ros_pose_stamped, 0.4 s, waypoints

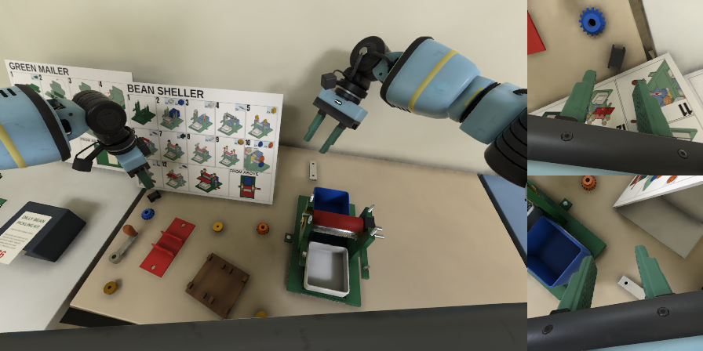R 582 -158 972, -29 47 -83, 80 59 5, 43. L 554 297 888, 1 0 -100, 77 64 1, 42. Base. Head -3 50. Camera 172 -4 1347, 64 -3 -77, -5 -100 0
right_pose: {position: {x: 0.5821, y: -0.1578, z: 0.9724}, orientation: {x: -0.426, y: -0.858, z: -0.153, w: 0.245}}
right_gripper: {position: 0.0433}
left_pose: {position: {x: 0.5542, y: 0.2966, z: 0.8883}, orientation: {x: 0.427, y: 0.904, z: 0.002, w: 0.003}}
left_gripper: {position: 0.0420}
base: {forward: 0.0000, left: 0.0000, turn_left: 0.000}
head: {pan: -0.049, tilt: 0.880}

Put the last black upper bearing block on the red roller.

right_pose: {position: {x: 0.5772, y: -0.1391, z: 0.9736}, orientation: {x: -0.561, y: -0.720, z: -0.205, w: 0.353}}
left_pose: {position: {x: 0.5545, y: 0.2965, z: 0.8888}, orientation: {x: 0.427, y: 0.904, z: 0.002, w: 0.003}}
base: {forward: 0.0002, left: 0.0000, turn_left: 0.000}
